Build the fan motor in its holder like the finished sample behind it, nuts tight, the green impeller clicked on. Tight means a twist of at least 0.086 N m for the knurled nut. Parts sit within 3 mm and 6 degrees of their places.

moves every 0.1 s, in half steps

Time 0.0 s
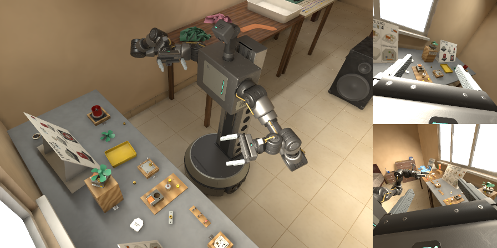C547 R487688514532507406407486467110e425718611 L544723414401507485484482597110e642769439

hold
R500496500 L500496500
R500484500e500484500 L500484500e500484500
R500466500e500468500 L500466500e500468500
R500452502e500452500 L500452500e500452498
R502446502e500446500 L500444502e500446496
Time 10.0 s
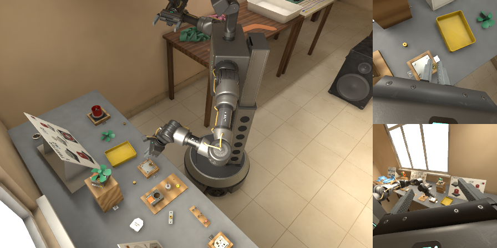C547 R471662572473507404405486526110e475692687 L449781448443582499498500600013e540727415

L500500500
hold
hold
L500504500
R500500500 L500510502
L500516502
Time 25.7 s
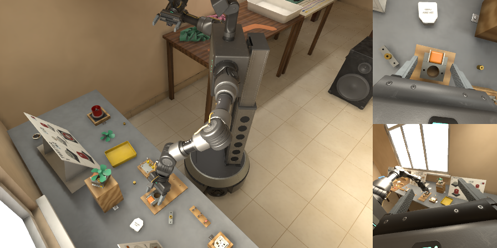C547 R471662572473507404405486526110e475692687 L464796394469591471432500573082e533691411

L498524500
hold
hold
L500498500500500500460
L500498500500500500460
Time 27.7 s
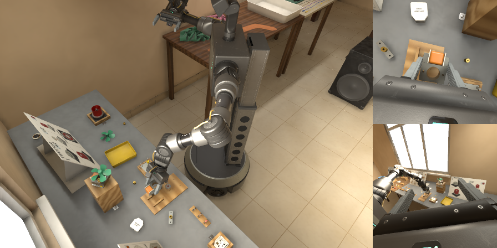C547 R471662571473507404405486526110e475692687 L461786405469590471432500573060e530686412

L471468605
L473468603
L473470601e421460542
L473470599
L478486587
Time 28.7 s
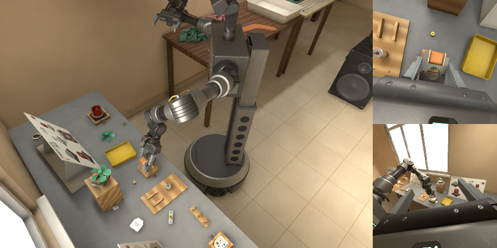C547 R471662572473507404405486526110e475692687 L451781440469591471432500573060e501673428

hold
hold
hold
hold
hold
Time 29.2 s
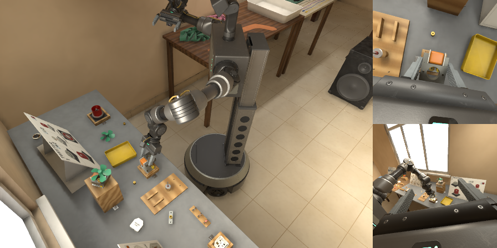C547 R471662572473507404405486526110e475692687 L451781440469591471432500573060e501673428

L500502500
L500506500
L500512500
L500514500e490506506
L500510500e490500508
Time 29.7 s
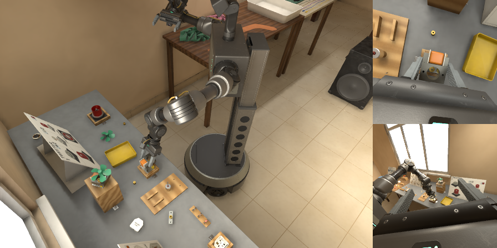C547 R471662572473507404405486526110e475692687 L451784440469591471432500573060e499675428

hold
hold
hold
hold
L502518500
L502536502e480516511
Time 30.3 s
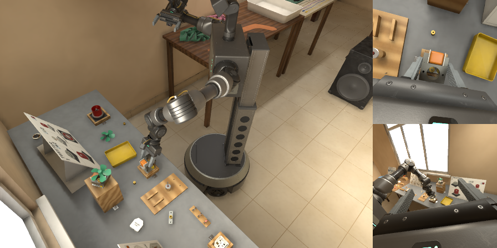C547 R471662572473507404405486526110e475692687 L451786440469591471432500573060e498675429

L502540500e474512517
L500528502e478508515
L500514502e488506508
Le498500502
hold
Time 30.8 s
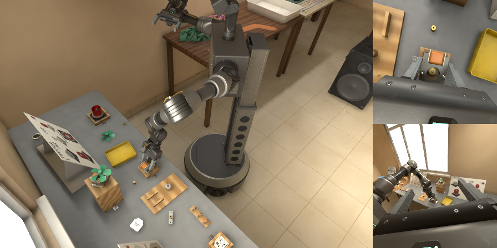C547 R471662572473507404405486526110e475692687 L451792440469590471432500573060e494677432

hold
hold
L500500500500500500514
hold
hold
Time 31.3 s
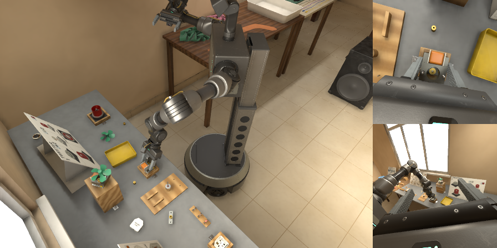C547 R471662572473507404405486526110e475692687 L451792440469590471432500573060e494677432

hold
hold
hold
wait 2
L502474500
L506450494498500502460
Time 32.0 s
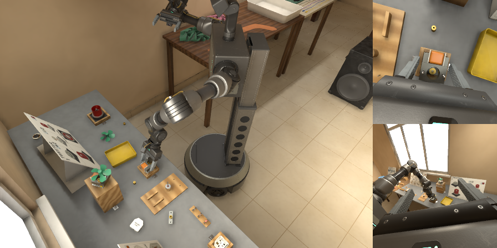C547 R471662572473507404405486526110e475692687 L451791440469591471432500573074e495676432

L529438471496502504460
L553444447494506506460
L572458430494506508467
L576472424492506510500
L566484436492506508500
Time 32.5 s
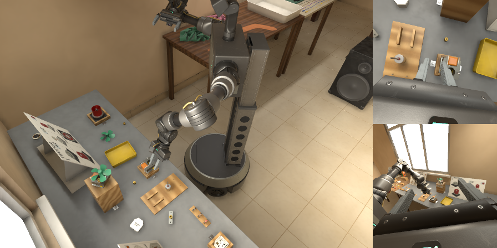C547 R471662572473507404405486526110e475692687 L463779428463587468435500576030e521674417

L549490453494506506500e619546455
L537492467496504504500e581516478
L535492469496504504500e552476495
L541492461494504506500e538442507
L553496447494504508500
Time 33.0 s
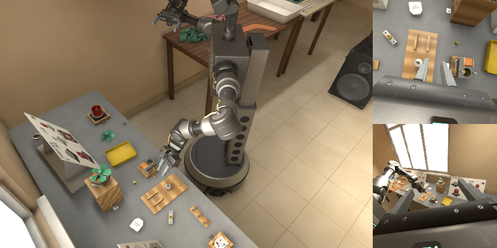C547 R471662572473507404405486526110e475692687 L474777418457584467439500579030e541674412

L553502447494504506500
L539510463496502504500
L518516483
L504514496
hold
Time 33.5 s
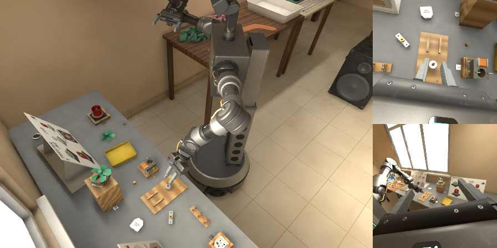C547 R471662572473507404405486526110e475692687 L482779410454582465440500580030e546669413

hold
L502500500
L502500500
hold
L500502500
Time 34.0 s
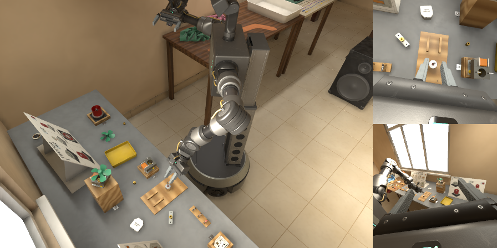C547 R471662572473507404405486526110e475692687 L482779410454582465440500580030e546669413

L494516498
L490532494
L490540494
L492536494
L496524498
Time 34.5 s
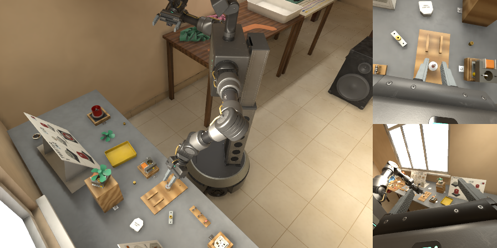C547 R471662572473507404405486526110e475692687 L480785409454582465440500580030e546677411

hold
hold
L502498500500500500470
hold
L500500500
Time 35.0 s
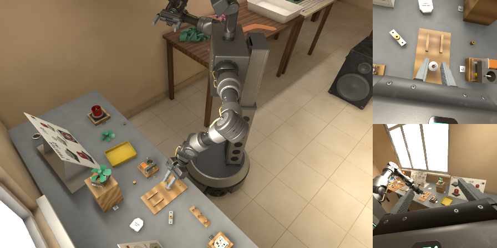C547 R471662572473507404405486526110e475692687 L480787409454582465440500580023e546679411

hold
hold
hold
hold
hold
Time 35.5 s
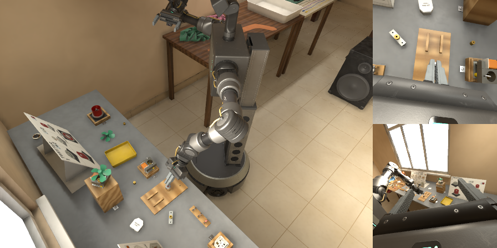C547 R471662572473507404405486526110e475692687 L480787409454582465440500580004e546679411

L500476500
L496452504
L479438527500502500500
L462440553500506500500
L454454563500506500500
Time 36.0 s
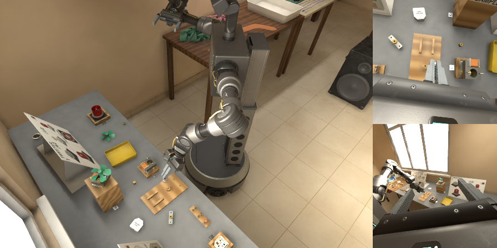C547 R471662572473507404405486526110e475692687 L475775416453582466442500581004e545673412

L454472559500506500500
L456484555500504500500
L463484547500504500500
L469484537e458522503
L471484535498504500500e433466518
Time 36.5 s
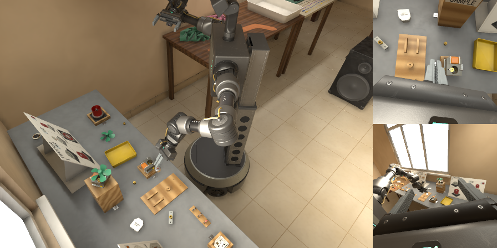C547 R471662571473507404405486526110e475692687 L466771427452582467444501583004e539683411

L471486541e419436530
L467486545500504500500e417440536
L458488555502506500500e407442547
L450490565502508500500e394446561
L458512557e404474553
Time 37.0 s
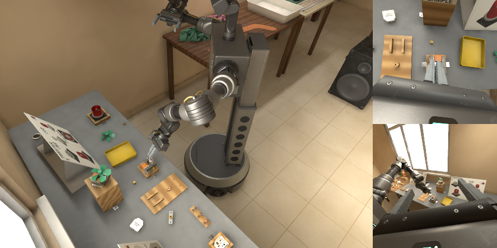C547 R471662571473507404405486526110e475692687 L456769440451582469448501585004e516668421

L475534537e433512532
L490540516500502500500e466522511
L498530502e486520502
L502516496
L502506498
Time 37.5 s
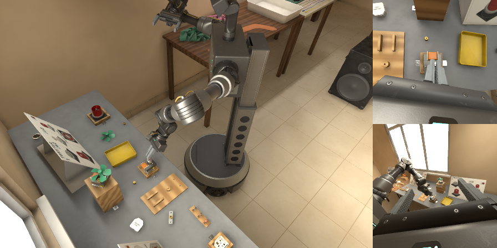C547 R471662571473507404405486526110e475692687 L453776443451582470449501586004e506671425

hold
L500500502
hold
hold
hold
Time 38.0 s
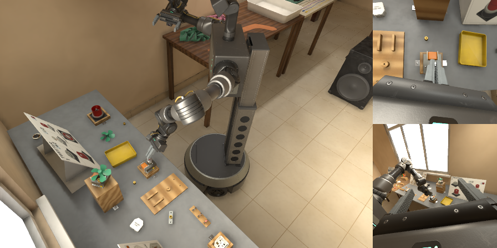C547 R471662572473507404405486526110e475692687 L453777443451582470449501586004e506671425

L500502500
L500508502
L500512502
L500514500
L500516500
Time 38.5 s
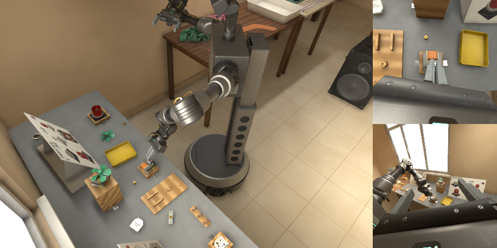C547 R471662572473507404405486526110e475692687 L453779443451582470449501586004e505673426

L502518500
L502518500
L500518500
hold
hold
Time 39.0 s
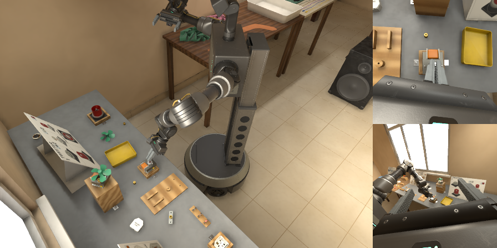C547 R471662572473507404405486526110e475692687 L453783443451582470449501586004e503676426

L502500500
hold
hold
L500500500500500500516
hold
hold
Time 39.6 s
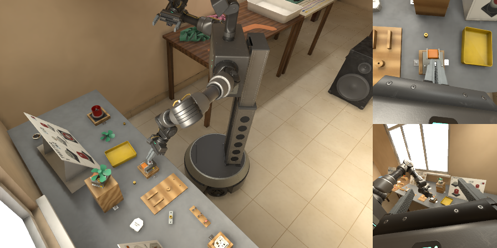C547 R471662572473507404405486526110e475692687 L453783443451582470449501586006e503676425

hold
hold
hold
L502500500
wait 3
L502476496
L506452486500502500540
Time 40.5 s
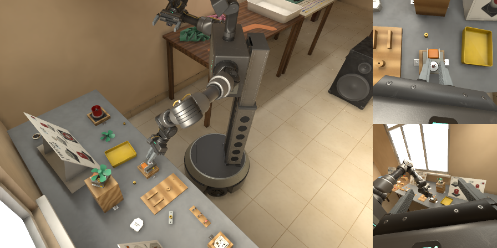C547 R471662572473507404405486526110e475692687 L454782443451582470449501586020e504675425

L517448460500508500540
L530460435500512498540e652534424
L534476427502514498540e672586423
L528488441502512498540e656628444
L519496457500510498532e625676467
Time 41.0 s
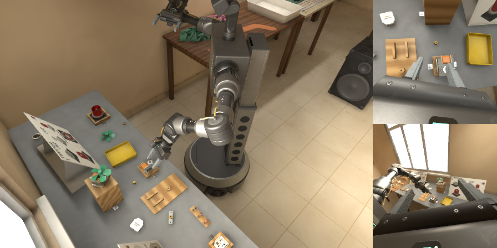C547 R472662571473507404405485526110e475692687 L460773430449583475457500590064e538688411

L513496464500510498500e594678495
L515496462500508498500e568642510
L525498449498508498500e560596516
L538500423500514498500e574570518
L549506401500518498500e586540516
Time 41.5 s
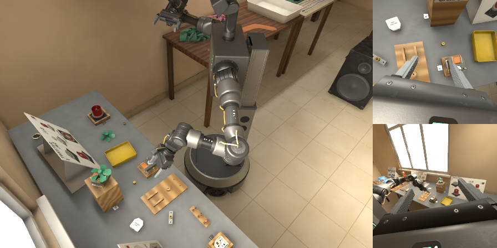C547 R471662572473507404405486526110e475692687 L465772419448583481466500594082e558721412

L553514387500520498500e582522514
L551524391498522498500
L547534395500522496500
L547542399500520496500
L545548401500520498500
